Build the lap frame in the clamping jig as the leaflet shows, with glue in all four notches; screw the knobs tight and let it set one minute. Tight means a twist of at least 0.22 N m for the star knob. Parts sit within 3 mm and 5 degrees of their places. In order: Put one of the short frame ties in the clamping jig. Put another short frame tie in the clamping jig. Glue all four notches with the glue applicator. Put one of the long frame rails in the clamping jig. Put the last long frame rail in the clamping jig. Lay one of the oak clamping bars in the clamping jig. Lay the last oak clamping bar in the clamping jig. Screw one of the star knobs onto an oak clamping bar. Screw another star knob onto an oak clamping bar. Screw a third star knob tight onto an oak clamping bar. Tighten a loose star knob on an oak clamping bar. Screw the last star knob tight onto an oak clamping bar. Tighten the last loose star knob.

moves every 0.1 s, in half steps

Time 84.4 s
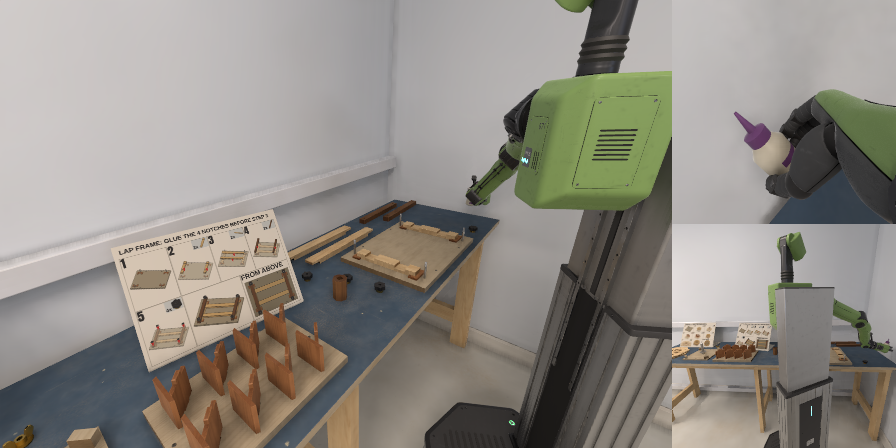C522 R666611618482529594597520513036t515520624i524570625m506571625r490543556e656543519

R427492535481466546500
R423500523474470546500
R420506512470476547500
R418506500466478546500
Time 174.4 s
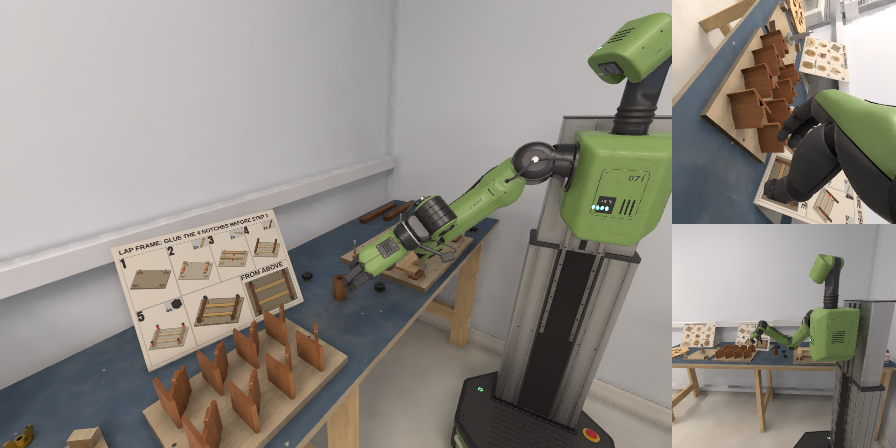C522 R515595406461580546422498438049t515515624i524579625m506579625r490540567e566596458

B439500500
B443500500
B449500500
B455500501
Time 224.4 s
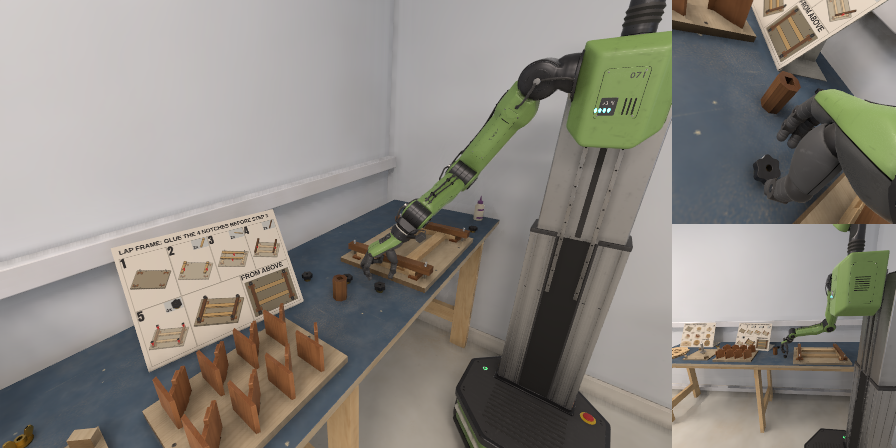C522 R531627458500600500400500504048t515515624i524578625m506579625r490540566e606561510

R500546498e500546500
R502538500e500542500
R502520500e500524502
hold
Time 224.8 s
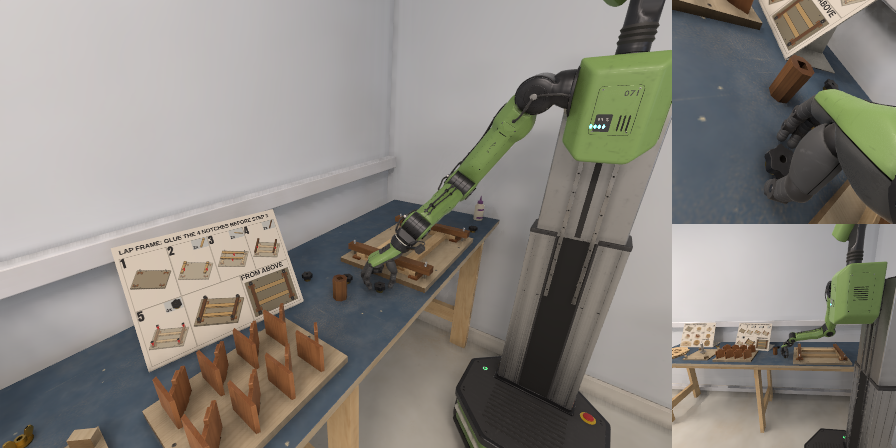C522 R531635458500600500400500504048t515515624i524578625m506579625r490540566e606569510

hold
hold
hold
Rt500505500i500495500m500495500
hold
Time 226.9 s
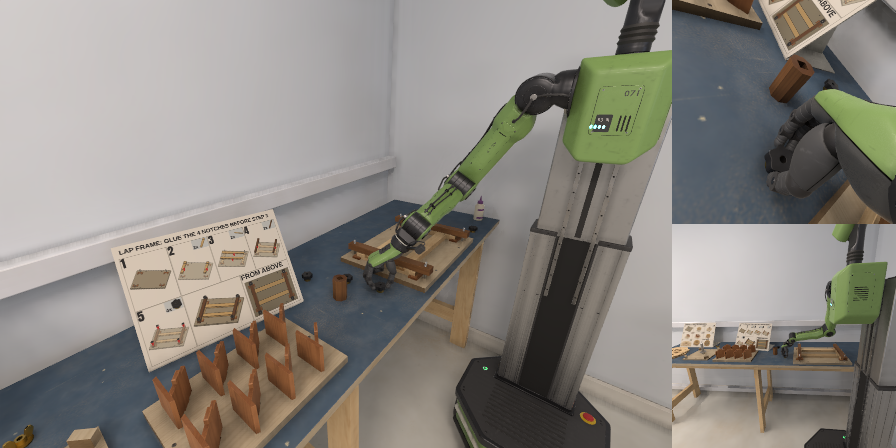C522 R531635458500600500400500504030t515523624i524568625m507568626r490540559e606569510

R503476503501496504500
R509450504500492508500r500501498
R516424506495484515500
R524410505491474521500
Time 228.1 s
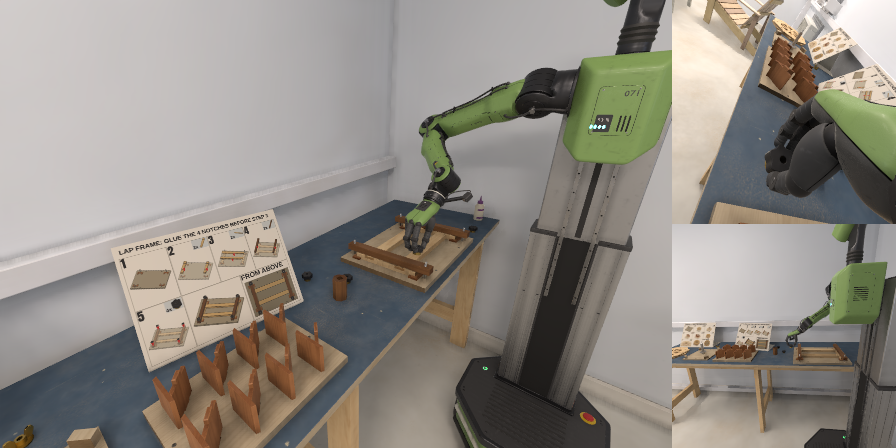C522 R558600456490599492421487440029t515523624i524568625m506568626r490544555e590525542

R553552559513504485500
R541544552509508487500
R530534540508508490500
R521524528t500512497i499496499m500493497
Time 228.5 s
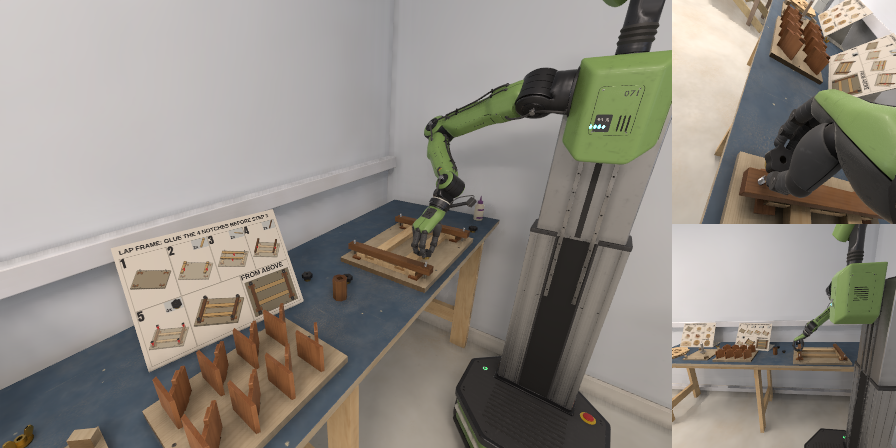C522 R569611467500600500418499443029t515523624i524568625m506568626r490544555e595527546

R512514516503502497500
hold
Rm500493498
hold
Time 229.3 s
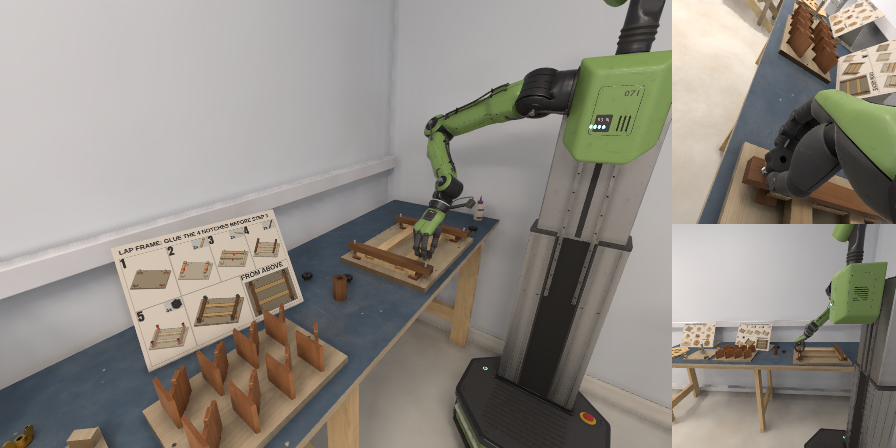C522 R570612468500600501421501438030t515523624i524568625m506568626r490544555e596525547

R500508498500478502500
R501506498500478502500
R500506500500478502500
R500504500500482502500
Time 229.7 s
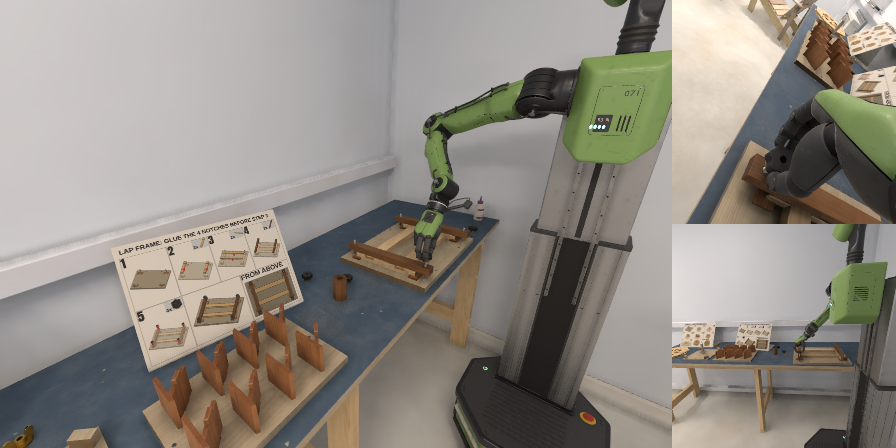C522 R570614468498600502433500425030t515523624i524568625m506568626r490544555e594524546

R500504500500486502500
R502504500
R502504500498508500500
R500504500498542500500
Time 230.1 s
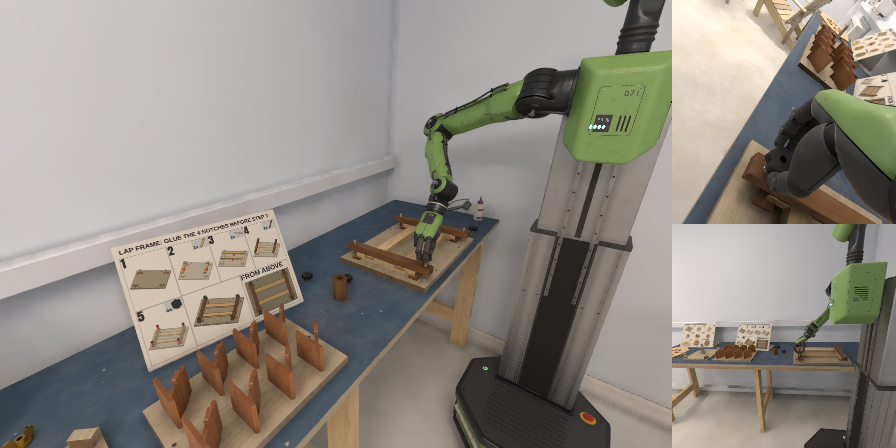C522 R569615468497600502432499426030t515523624i524568625m506568626r490544555e595524547

R500506498500568500500
R501504498502550500500i500495499
Rt501514497i500494499m500492497
R498502499t501516497i499493499m500491497
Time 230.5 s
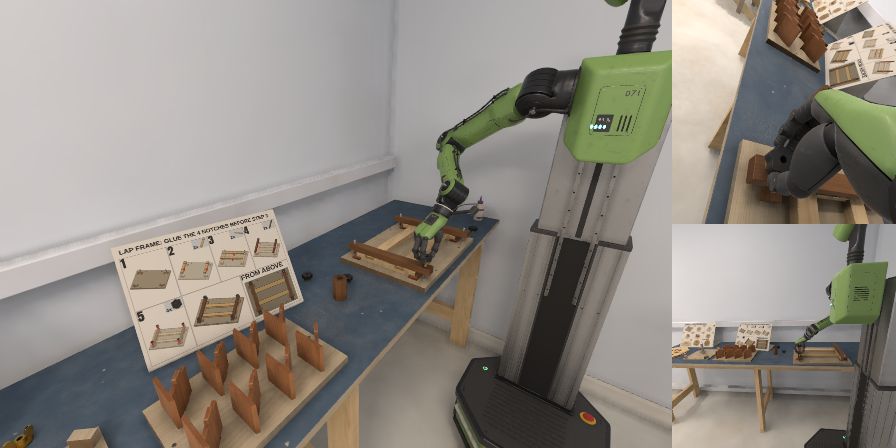C522 R570616468498600503414499448030t515523624i524568625m506568626r490544555e607538547

hold
Rt501514497i499495499m499492498
Rt501512498i499496499m499493498
R502498500
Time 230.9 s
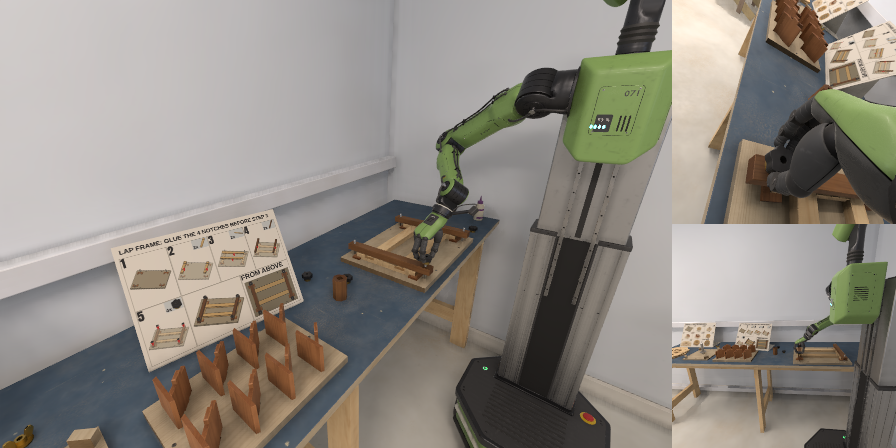C522 R570616468498600503414499448030t515523624i524568625m506568626r490544555e608539547

hold
hold
R500500498500502500500
R500504498500508500500
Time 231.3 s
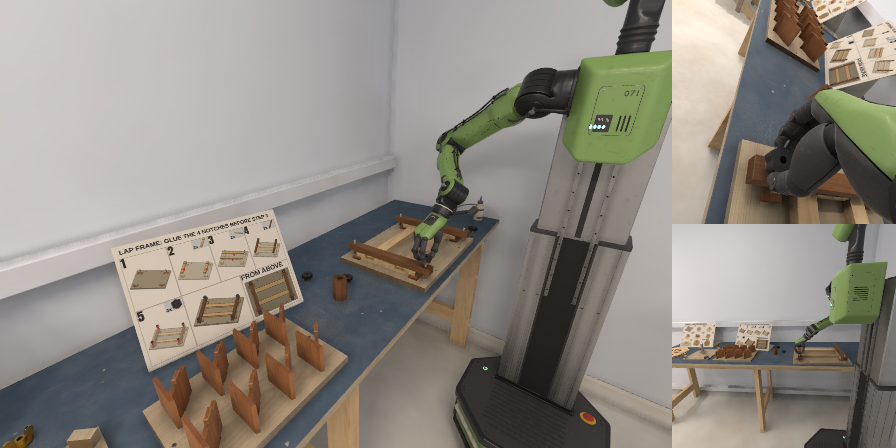C522 R570616468498600503414500449030t515523625i524568625m506568626r490544555e608539547

R502508500500512500500
R502508500500510500500
R500506498500504500500
R500506500
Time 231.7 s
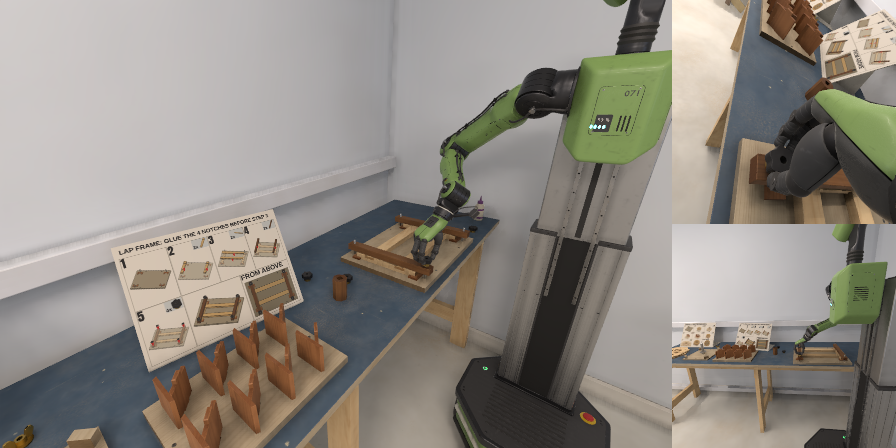C522 R570617468499600503411500454030t515523625i524568625m506568626r490544555e611543545

R500504500
hold
Rt501514497i500495499
R500502500t501512497
Rt501513497
Rt501510498i499496499m500494498
R500502500498500499500t500504500i500499500m500498500
R500500502493500498500t500499500i500501500m500501500
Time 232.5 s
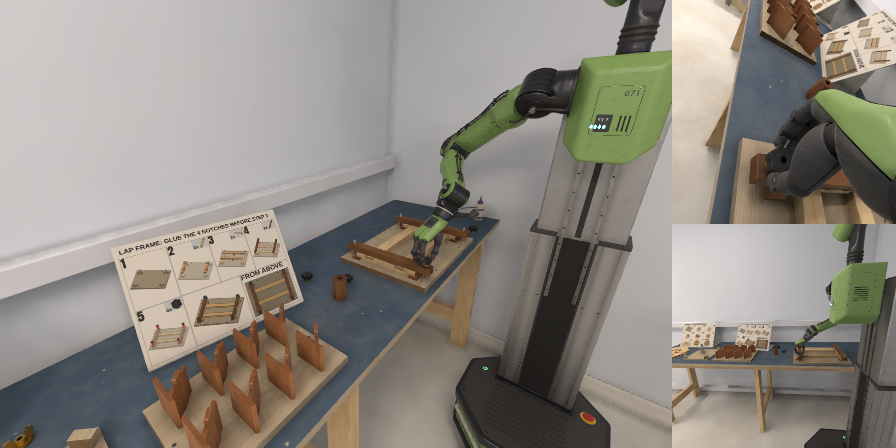C522 R570618468499600502411500454031t514522625i524568625m506568626r490544555e612543545

Rt500498500i500502500m500502500
R504500499t500497500i500503500m500503500
R519500483t500496500i500504500m500504500
R533498474500500498500t500497500
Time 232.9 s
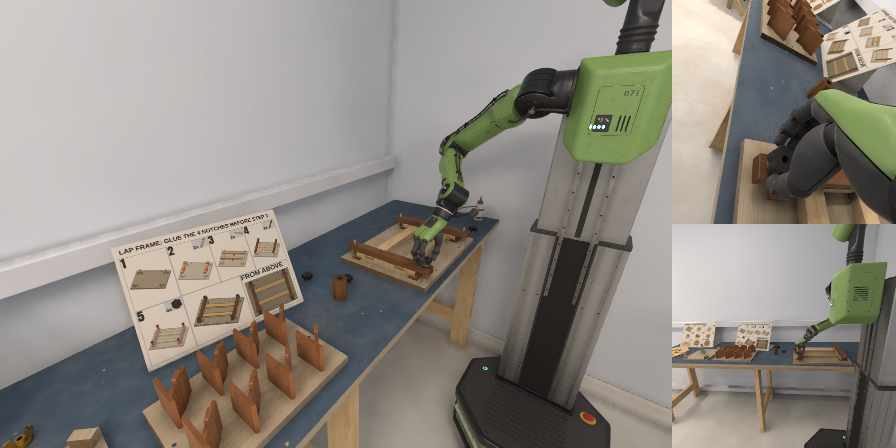C522 R571618467500600500411500454038t514519625i524571625m505573626r490544555e612543546

R522498499501498498500t500499500i500502500
R500500535503498495500m500499499
R478502553503500495500
R463504550503504497500m499491498
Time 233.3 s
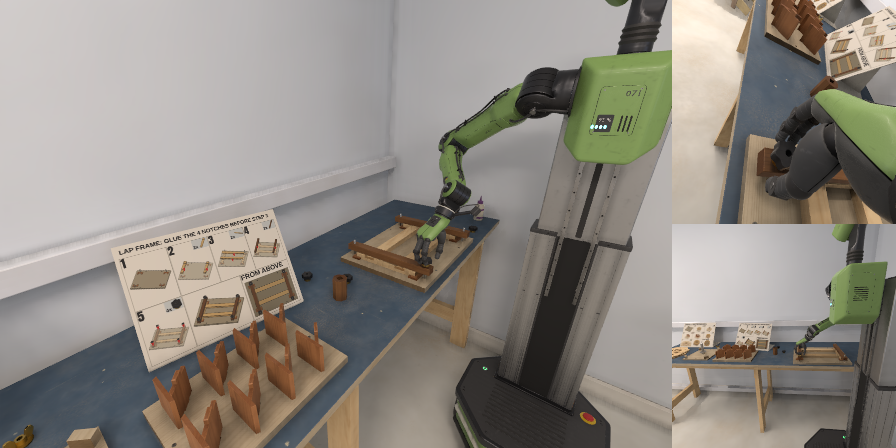C522 R572617470502600501412502453046t514518625i525578626m506580627r490544555e608537548

R461504528502504500500m499491498
R469500499497502505500i498494499m500498500
R486498468496502507500i499499500m500502501r500498504
R504498450498502509500t501501500i500501500r500497506
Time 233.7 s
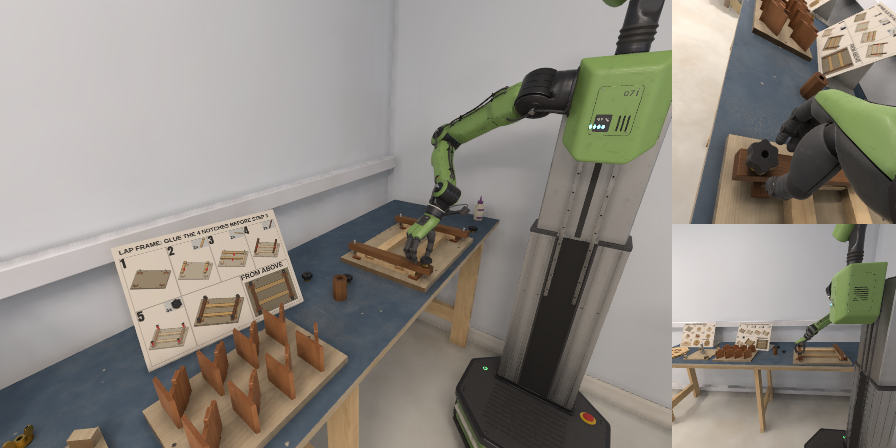C522 R566618471500600500411500455040t514518625i523573625m505573626r490543556e605536547

R524500447m501501500r500497507
R536498452500500500500r500499505
R535500475501498498500t506508500
R530500503501496496500t502503500
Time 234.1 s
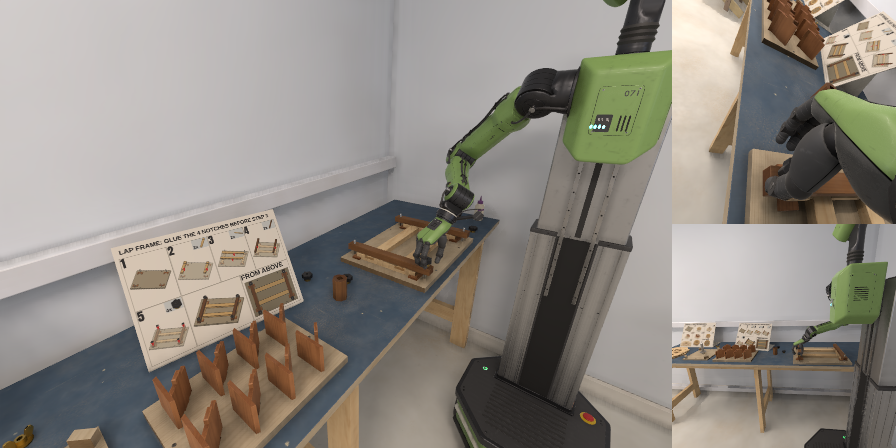C522 R572618463499600500411499455041t515519625i524574625m506574626r490540564e617550542

R515500536501496494500t500501500r500500501
R498500552501498494500r500500502
R478502553503500495500
R466504545503504497500m499492498
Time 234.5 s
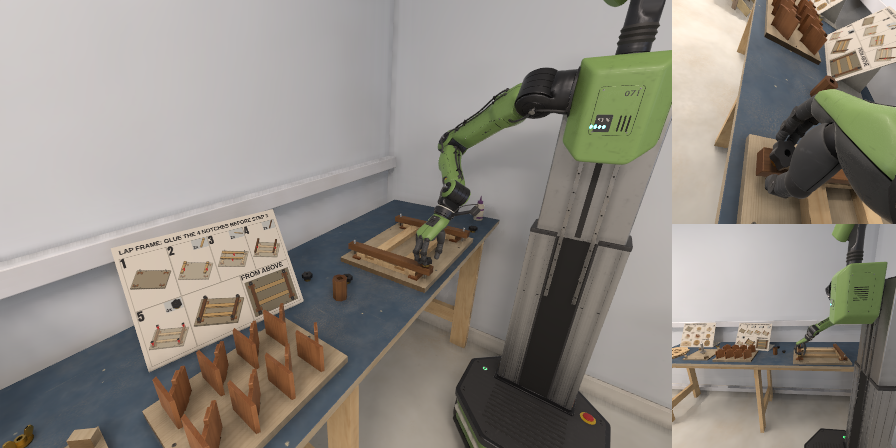C522 R573617469502600500412502453044t516520625i524577626m507582627r490540565e608537548

R463502527502504501500i499495500m499492499
R469500499499502504500i499494500m500498500
R487500470496502507500i499499500m500501500
R504500450498504507500
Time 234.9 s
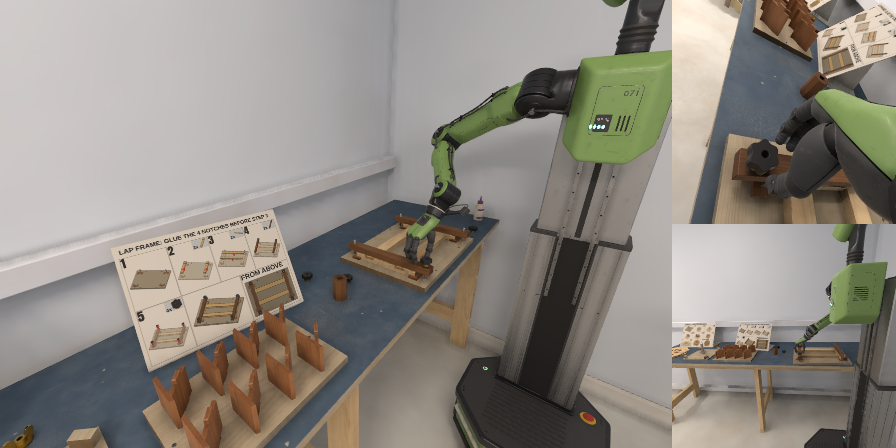C522 R566618471500600500411500455039t515520625i524573626m506573625r490540566e605536547

R524500445i500501500
R535498448
R537498473500498498500t506507500
R530500505501496496500
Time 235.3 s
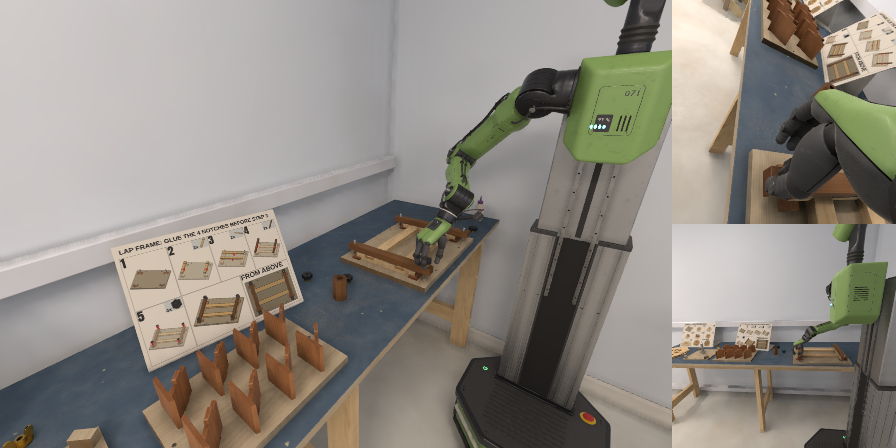C522 R572618462499600500410499455040t515519625i524574626m506575625r490540566e618550542

R515502536501496496500t500501500
R498500552501498496500t499499500
R478500555503500495500
R464502548503502497500m499492499
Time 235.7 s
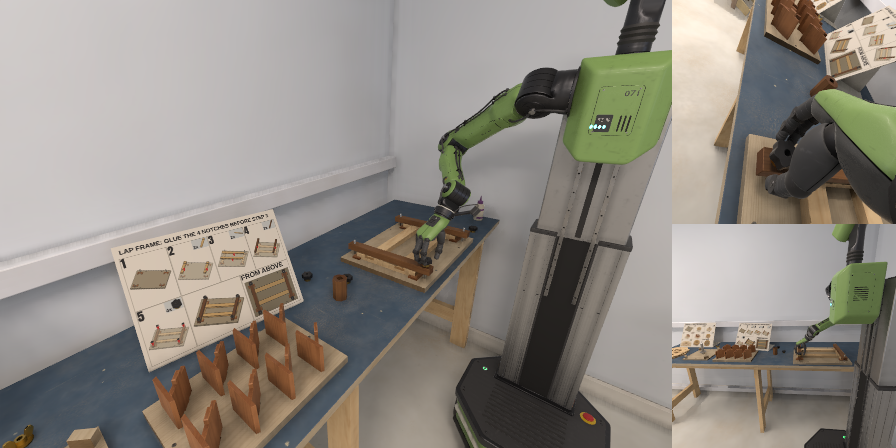C522 R572618470502600501412502453045t515519625i525579626m507580626r490540566e608537548

R463504525502502501500i499495499m499492499
R471500499497502505500i499494499m500498500
R487498470496504507500i500499500
R504500450498504507500m500501500
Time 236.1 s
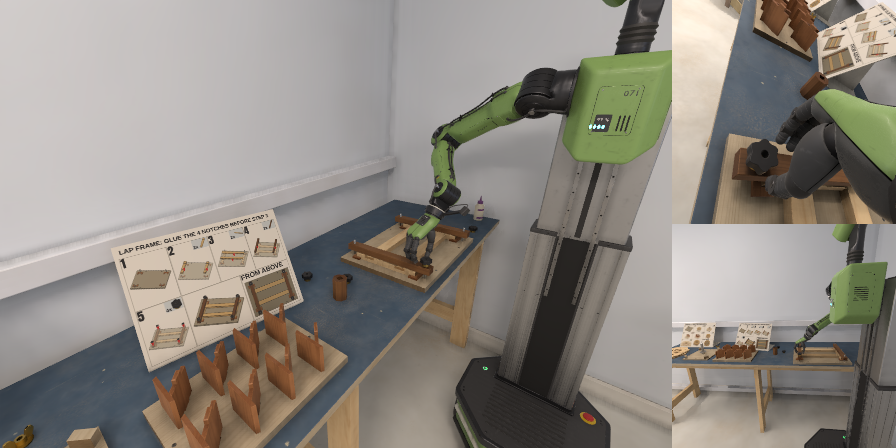C522 R566618471500600500411500455039t515519625i524573625m506573625r490540566e605536547

R524500445m500501500
R535498450t505504500
R535500473501498498500t506507500
R530500503501496496500t502503500
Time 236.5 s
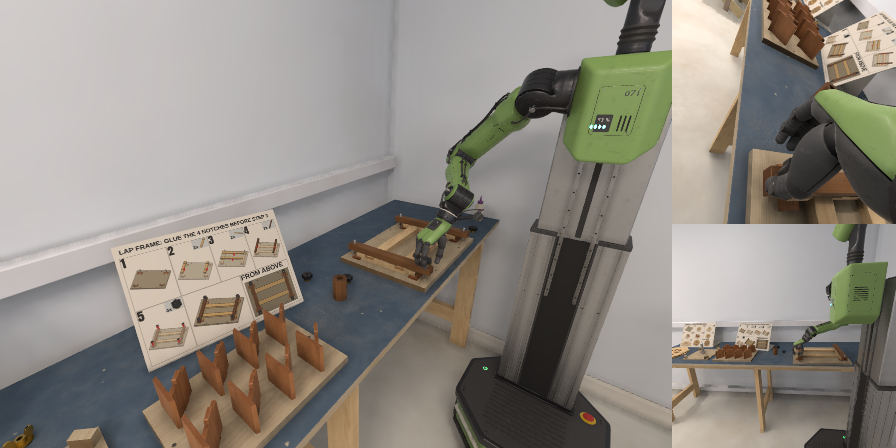C522 R571618463499600500410499456041t515518625i524574625m506574625r490540566e618551542

R515500536501496496500
R499500554503498495500t499500500
R478502555503500495500
R466504547503502497500m499492499
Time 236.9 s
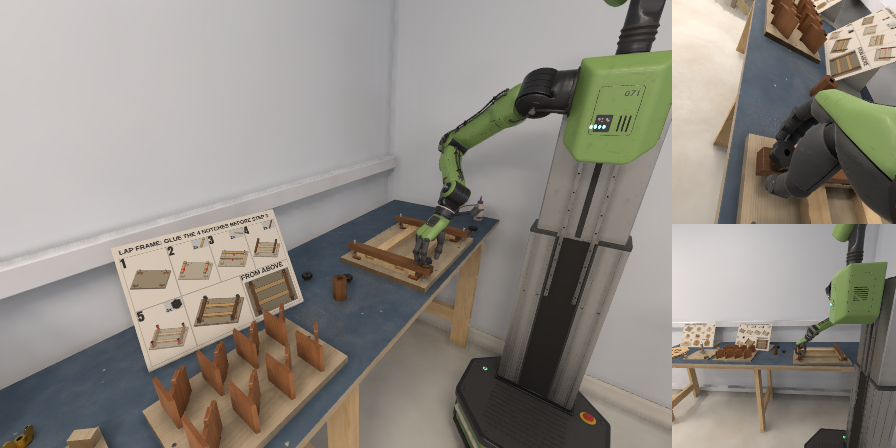C522 R572618470502600501412502453044t515520625i525579626m507580626r490540566e608537548

R477502532m499492499
R493500514i498494500m500498500
R501498504500502500500i499498500m500501500
hold
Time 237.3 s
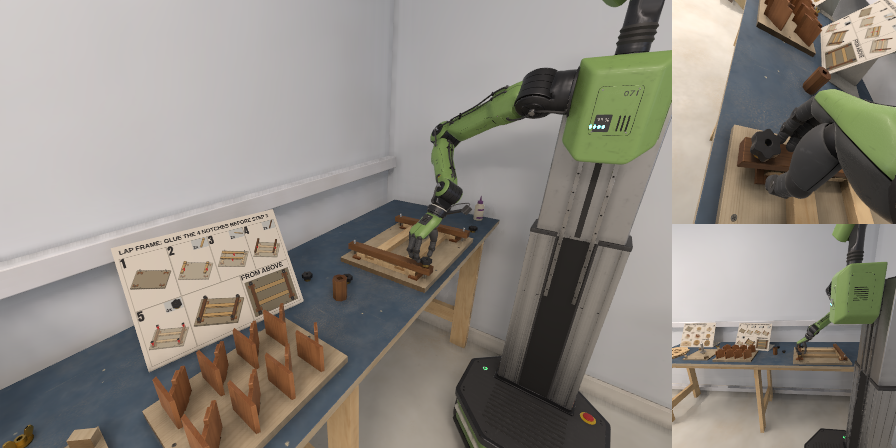C522 R569618475503600502411504454039t515520625i523575626m506573625r490540566e602531548

Ri500498499
R498500499
R488500493499500502500
R480500484495500505500
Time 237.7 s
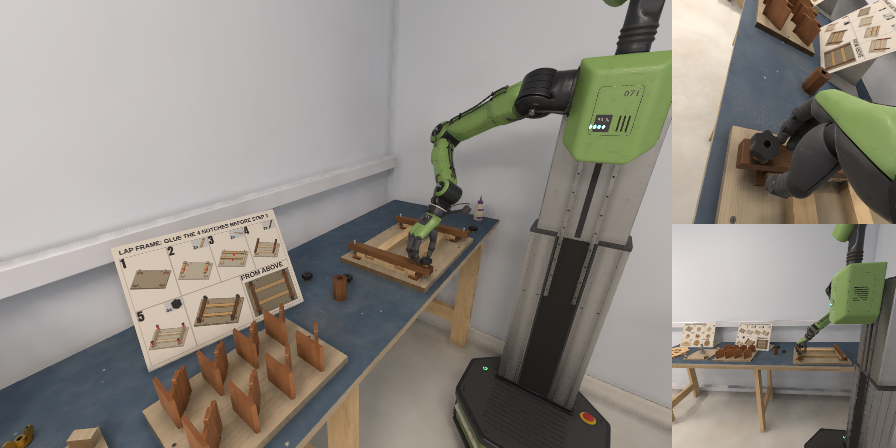C522 R568618474502600502411503455039t515520625i523573625m506574625r490540566e603532548

R488500466496500507500i500501500
R502500450498502509500
R522500447
R537498450500500500500t506504500
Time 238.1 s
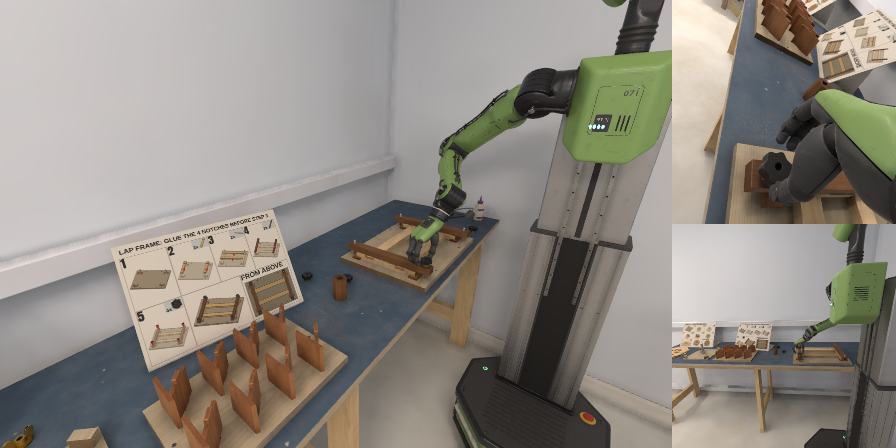C522 R567618468498600500410498456046t508514624i523574625m506574625r490540566e612545544

R536500471500498498500t507507500
R530500503501496496500
R515500536501496496500t500501500
R497500554501498494500t499500500
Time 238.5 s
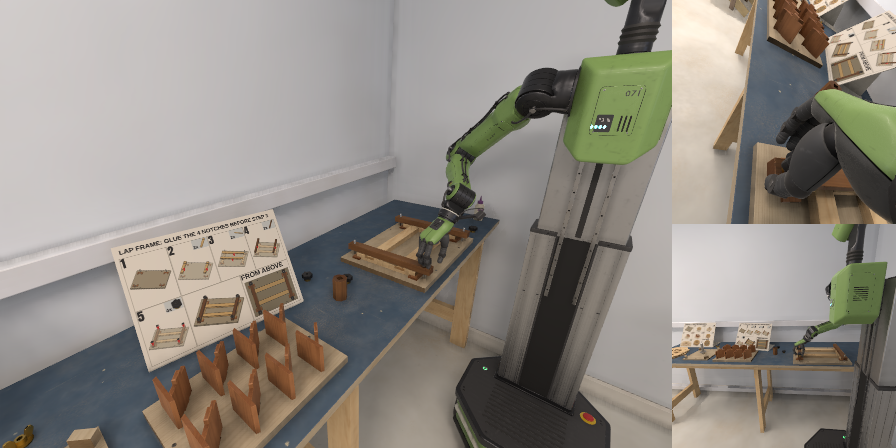C522 R574618465500600500412501453040t516520625i523574625m507576626r490540566e616546545

R478502555503500495500
R466504545503504497500m499492499
R465504525502504501500i499494500m499493499
R469500499497502505500i499494500m500498500
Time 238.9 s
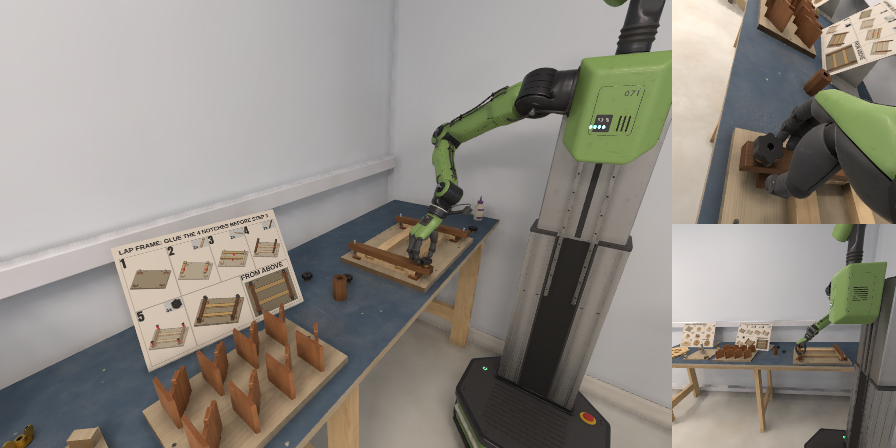C522 R568618474502600502411503454039t515520625i524575625m506574625r490540566e603533548

R487498470496502507500i500499500m500501500
R504500450498504507500m500501500
R524500445
R535498450500500500500
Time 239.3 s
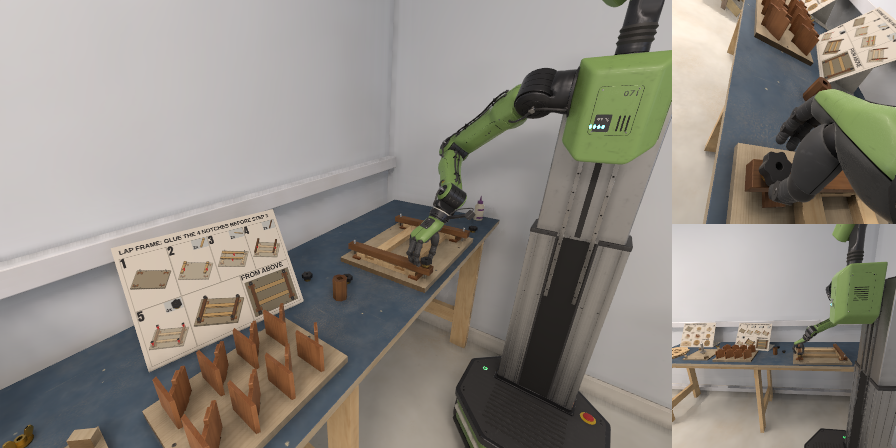C522 R568618466498600500410498456045t510514625i524574625m506574625r490540566e613546544

R537498473501498498500t507507500
R530500503501496496500t502503500
R515502536501496496500
R496502552501498496500t499499500
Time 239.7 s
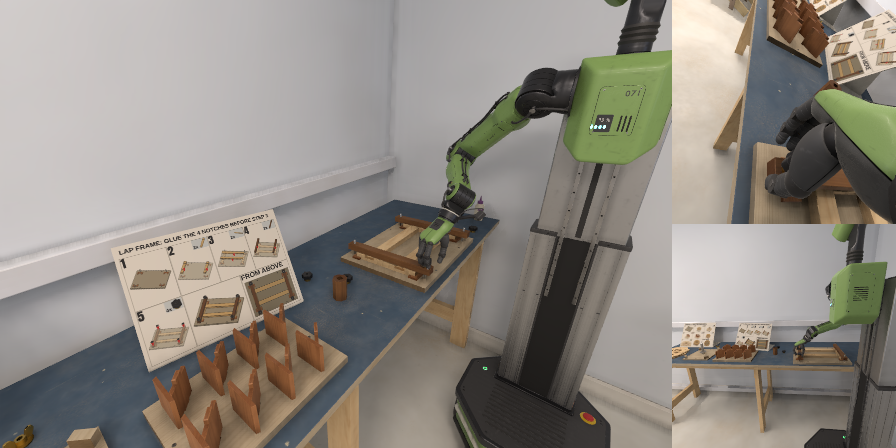C522 R574618465501600500411501454040t516520625i524574625m507576626r490540566e616546545

R478500555503500495500t499499500
R466502547503502497500m499492499
R463502525500502500500m499493499
R469502499497502505500i499494500m500498500
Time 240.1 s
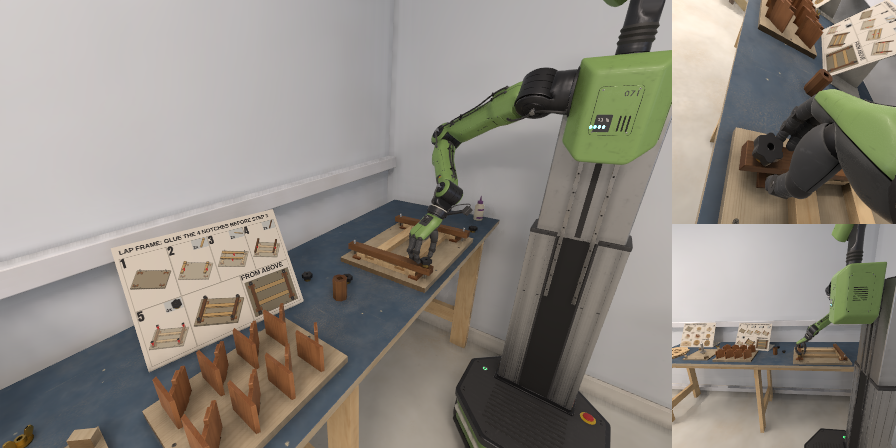C522 R568618474502600501411503454040t515519625i524575625m506574625r490540566e603532548

R487500470498504507500i500499500m500501500
R504500450498504509500
R524498445499502504500
R535498450500500500500t505504500
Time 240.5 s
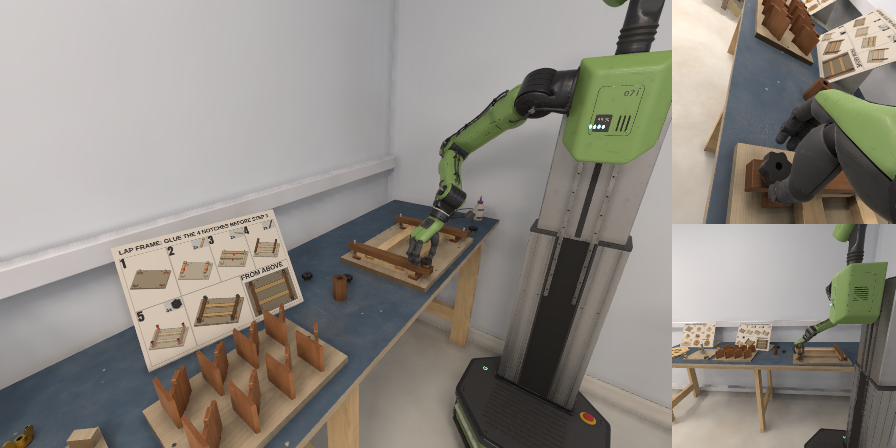C522 R568618466498600500410498456046t510513625i524574625m506574625r490540566e613546544

R537500473501498498500t506508500
R532500503501496496500t502503500
R515500536501496496500
R497500554501498496500
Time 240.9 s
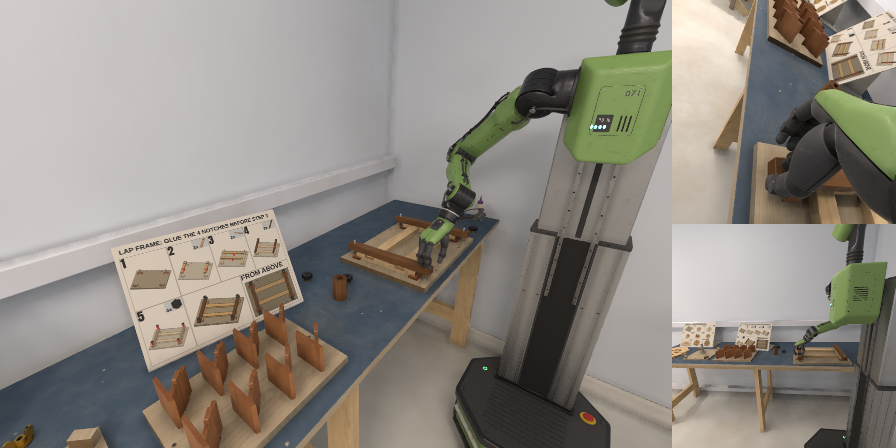C522 R574618465500600501411501453040t515520625i524574625m506576626r490540566e616547545

R478502555503500495500
R464504546503504497500m499492499
R463502525500504500500m499492499
R471500499497502505500i498494500m500498500
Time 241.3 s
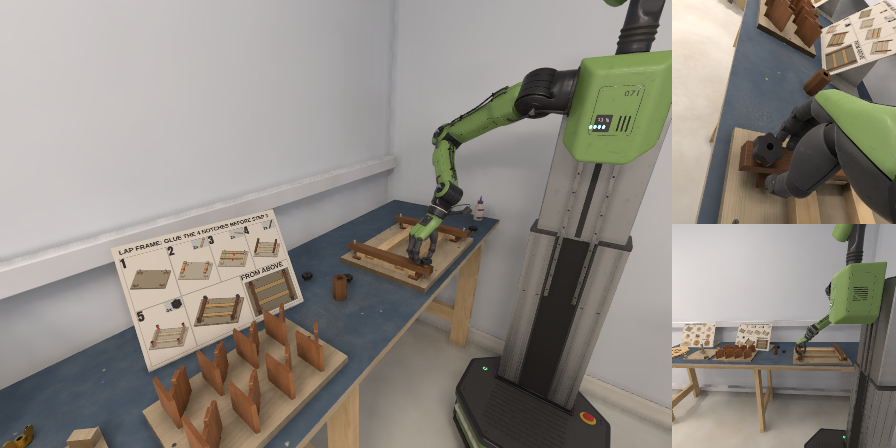C522 R568619473502600502411503454040t515520625i524576625m506575626r490540566e603533548

R489500470498502507500i499499500
R504500450498504507500m500501500
R524498445m500501500
R532498453500500500500
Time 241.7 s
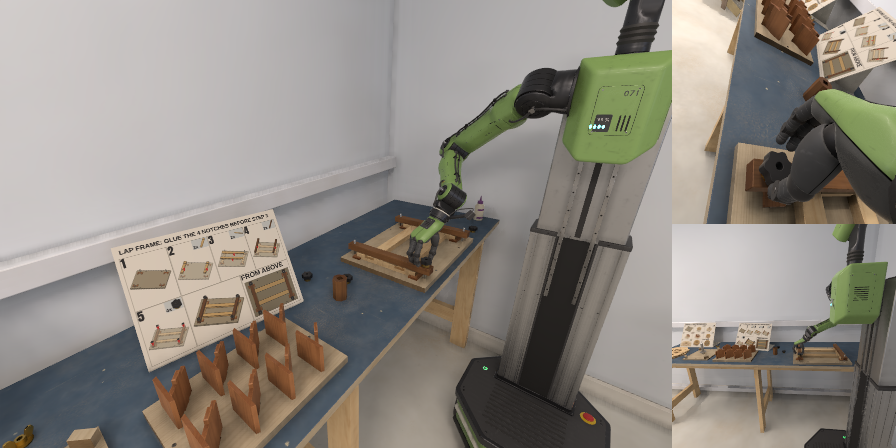C522 R568619466498600500410498456045t511514625i523574625m506574626r490540566e613546544

R517500492501498498500t505507500
R499500531501496498500t501502500
R494500534
hold
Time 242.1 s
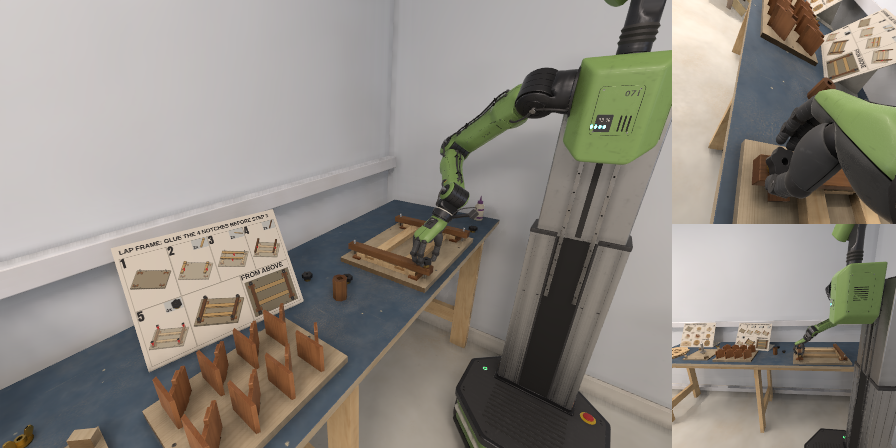C522 R570618468500600500411500454039t515520625i523574625m506574626r490540566e611542546

hold
R503500497500500500500
hold
R500500500
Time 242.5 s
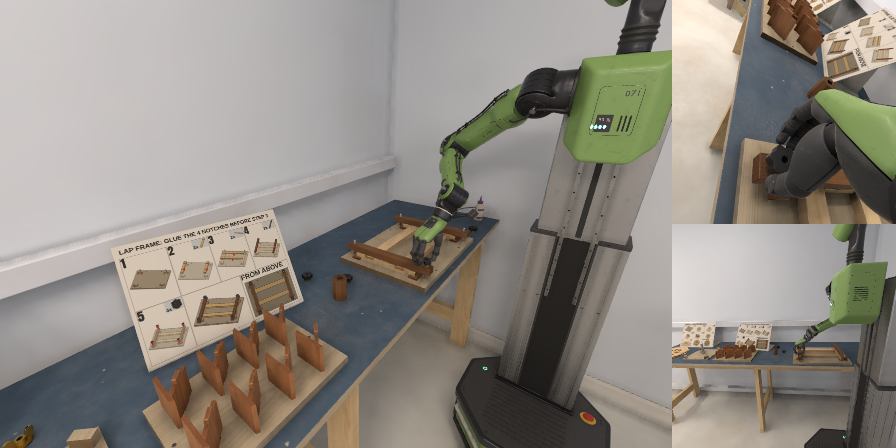C522 R570619468500600500411500454039t515520625i523574625m506574626r490540566e611542546

R499488502e498488500
R500472500e498472500
R500462500e500462500
R502462500e502464500
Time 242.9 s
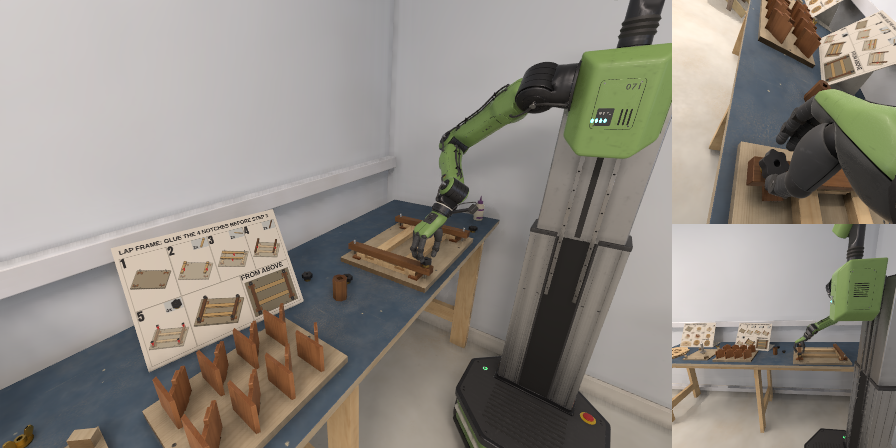C522 R570615468500600500411500454039t515520625i523574625m506574626r490540566e611537546

R500472500e502472500
R500488500
hold
hold
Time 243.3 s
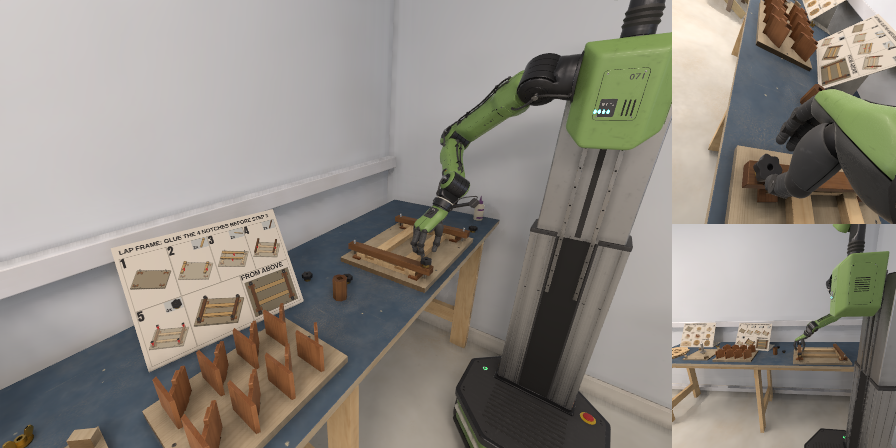C522 R570610468500600500411500454039t515520625i523574625m506574626r490540566e611533546

hold
R475494500503506503500t500499500i501501500m500501500
R447488500504514509500t500495500i501505500m500505500
R416492500505526511500
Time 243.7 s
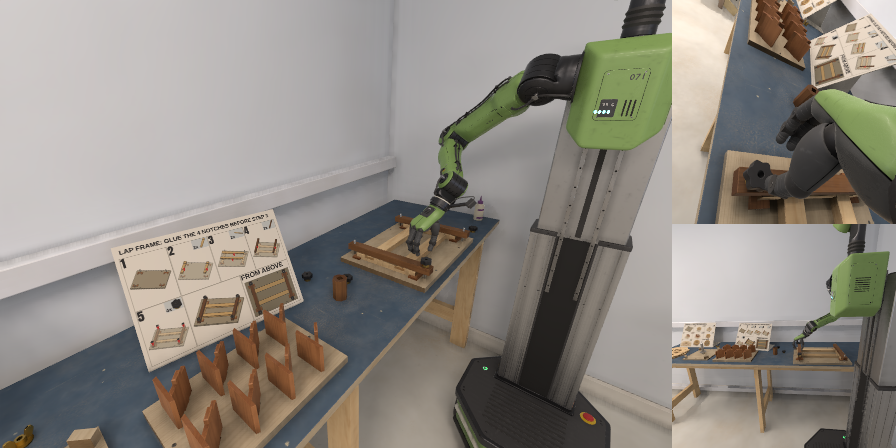C522 R566609468498600501410499457040t515519625i524575625m506575626r490540566e608534545

R393500501503536512500i500503500
R379514502498546511500
R373524504496552507500
R369530503495556505500
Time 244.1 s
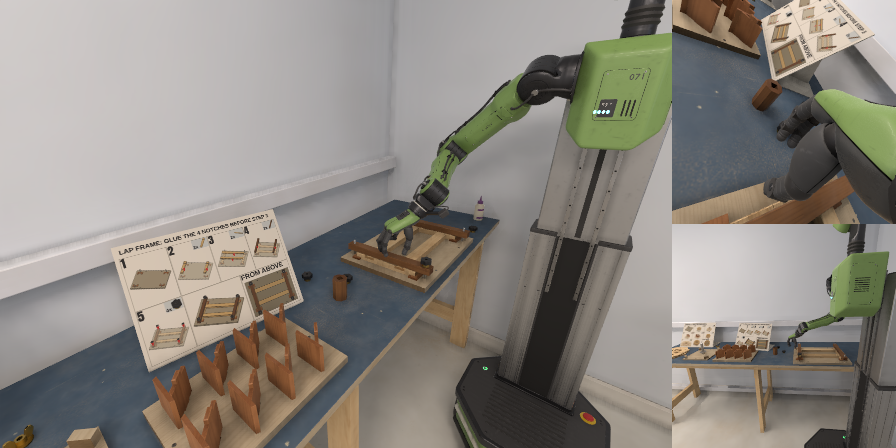C522 R544611469491600504402492484049t515515625i524579625m506579626r490540566e605545533

R369528503494558501500
R376524505495558497500
R387520509497556495500
R412518509496548493500
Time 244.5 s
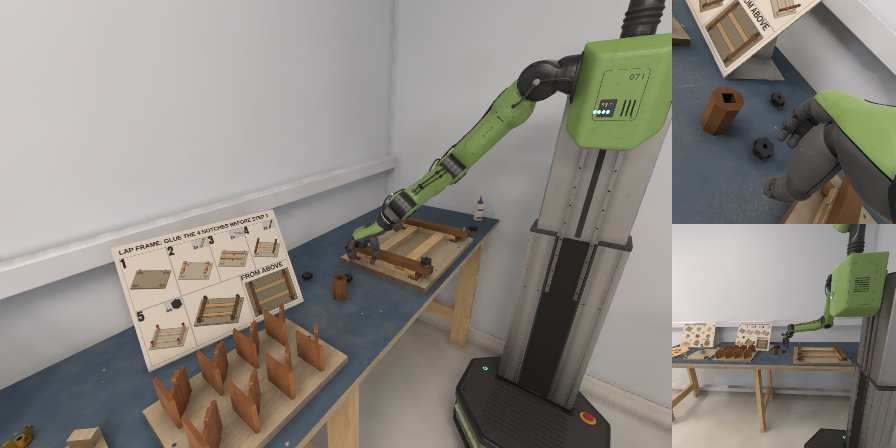C522 R515618470495600503405494530049t515515625i524579625m506579626r490540566e596555510

R438518509494538493500
R461514509495526495500
R477510508497518497500
R489504505
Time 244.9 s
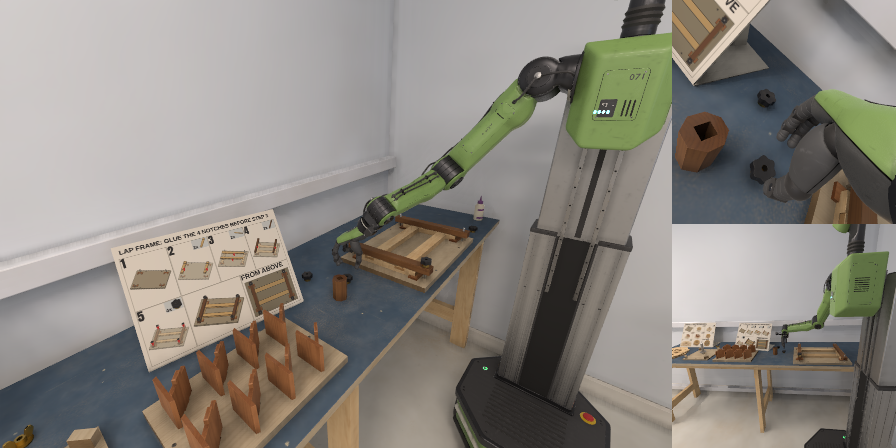C522 R506622471500600500413500550049t515515625i524579625m506579626r490540566e589555497

hold
hold
R502500501
hold
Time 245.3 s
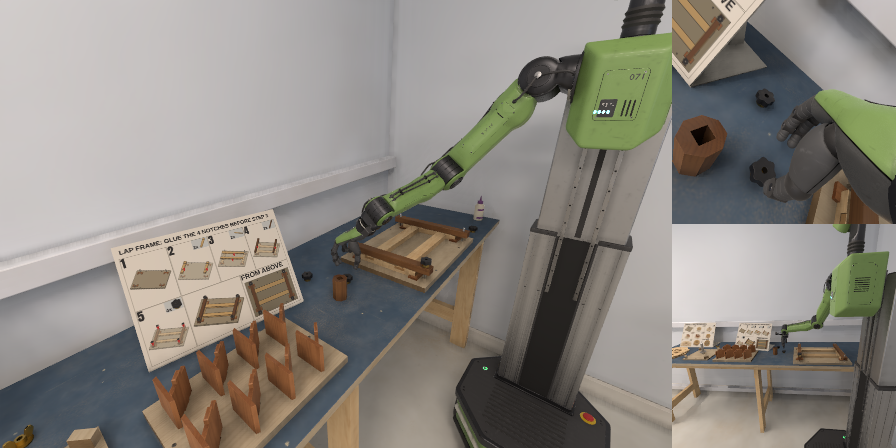C522 R505622472500600500414500550049t515515625i524579625m506579626r490540566e589555497

hold
R500504500
R500518500e500518500
R500534498e500538500
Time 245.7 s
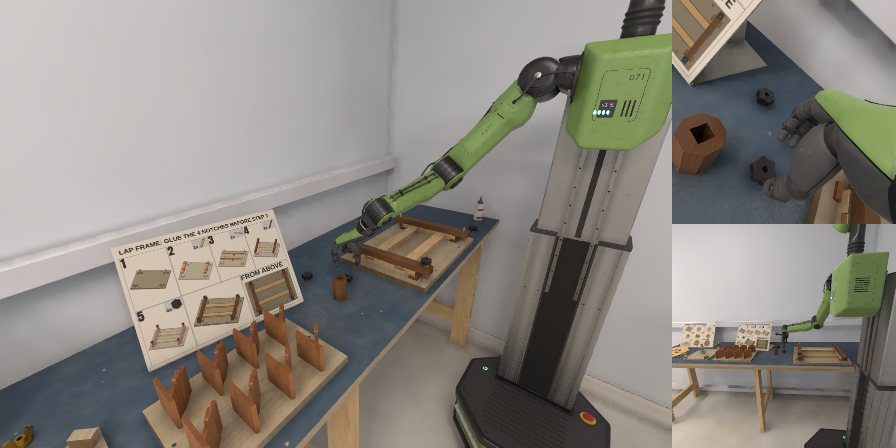C522 R505623472500600500414500550049t515515625i524579625m506579626r490540566e589556497

R500546498e500548500
R500546498e500546500
R500540500e500540500
R502526500e500526500
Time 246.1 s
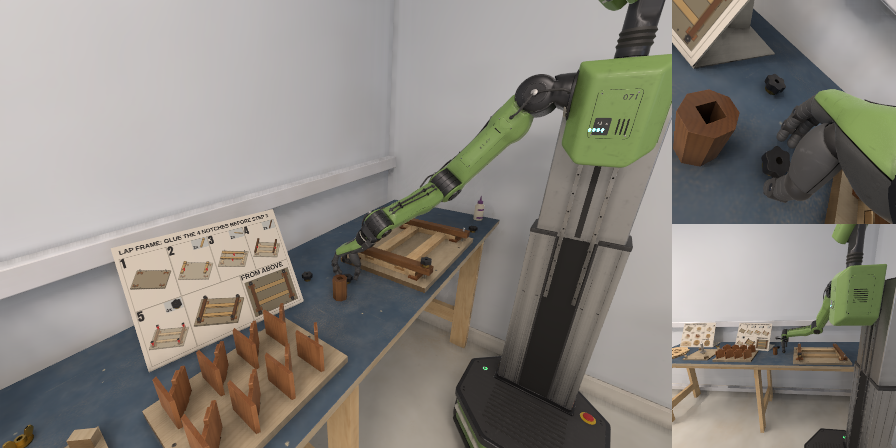C522 R505634472500600500414500550049t515515625i524579625m506579626r490540566e589566497

hold
hold
R500498500
R500500500
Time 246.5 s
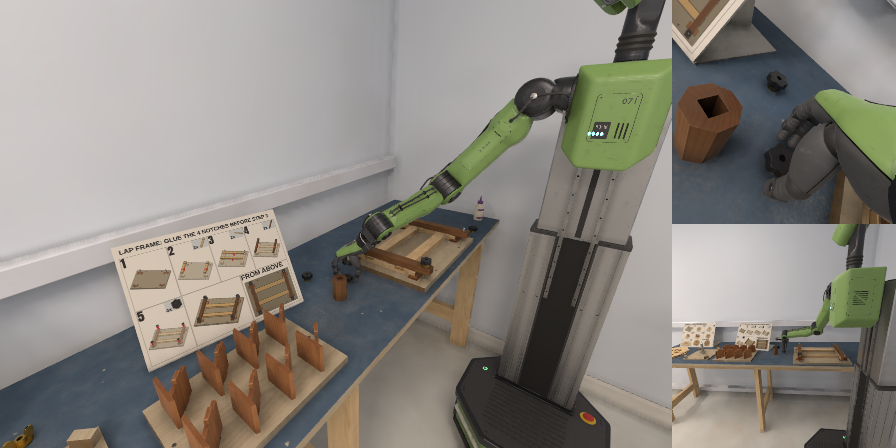C522 R505635472500600500414500550049t515515625i524579625m506579626r490540566e589567497

hold
Rt500507500i500495500m500494500
hold
Rt500506500i500495500m500494500
Rt500505500i500495500m500494500
